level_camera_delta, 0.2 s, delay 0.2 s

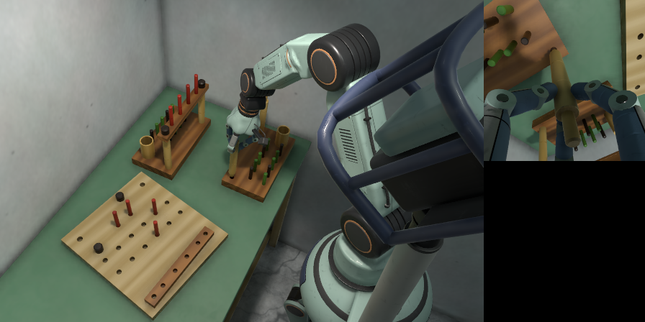R 53 1018 859, -18 98 -2, -98 -18 -9, 17, tips 0 -17 145, 14 8 146, -14 8 146. Camera 1207, 6 78 62, 100 -7 0

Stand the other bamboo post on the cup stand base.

R501508500500500500485t500519490i476487484m525486483
